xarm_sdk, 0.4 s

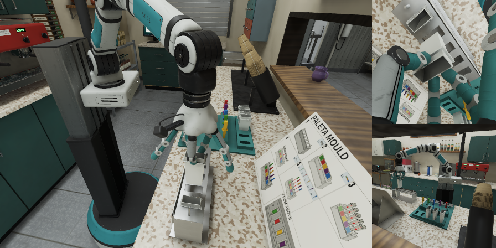R 440 -518 241, 1 1 -100, 25 97 1, 23, tips 0 -21 146, 100 -33 140, 11 15 147, -11 16 146, -89 -29 145. Base. Camera 403 -874 561, 3 84 -54, 100 -4 0
arm.set_servo_cartesian([440.4, -518.3, 241.0, 179.4, 0.2, 165.3])
arm.set_gripper_position(126)
arm.move_thumb(0.0, -20.9, 146.4)
arm.move_index(99.5, -32.5, 140.3)
arm.move_middle(10.7, 15.3, 146.7)
arm.move_ring(-11.4, 15.8, 146.5)
arm.move_little(-89.3, -29.2, 145.3)
base.move(0.0, 0.0, 0.0)

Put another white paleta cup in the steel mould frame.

arm.set_servo_cartesian([440.4, -516.3, 232.9, 178.7, 0.4, 165.8])
arm.set_gripper_position(44)
arm.move_thumb(0.0, -10.6, 141.3)
arm.move_index(99.8, -32.5, 140.1)
arm.move_middle(11.0, 5.7, 142.6)
arm.move_ring(-11.0, 6.2, 142.5)
arm.move_little(-89.8, -29.1, 144.6)
base.move(-0.1, 0.1, 0.0)
